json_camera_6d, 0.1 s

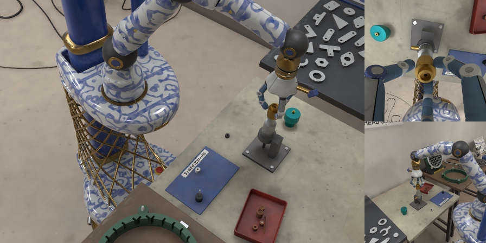R 279 -42 1310, -3 62 78, -86 38 -33, 38, tips 0 -28 146, 26 9 146, -19 18 145. Base. Camera 1213, 2 -62 -78
{"arm": {"position": [0.279, -0.042, 1.310], "rotation": [0.502, 0.687, -0.525, -0.864, 0.380, -0.329], "gripper": 0.038, "thumb": [0.000, -0.028, 0.146], "index": [0.026, 0.009, 0.146], "middle": [-0.019, 0.018, 0.145]}, "base": [0.000, 0.000, 0.000]}

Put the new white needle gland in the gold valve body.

{"arm": {"position": [0.279, -0.059, 1.287], "rotation": [0.510, 0.684, -0.522, -0.860, 0.386, -0.334], "gripper": 0.042, "thumb": [0.000, -0.029, 0.146], "index": [0.027, 0.013, 0.146], "middle": [-0.024, 0.017, 0.145]}, "base": [0.000, 0.000, 0.000]}
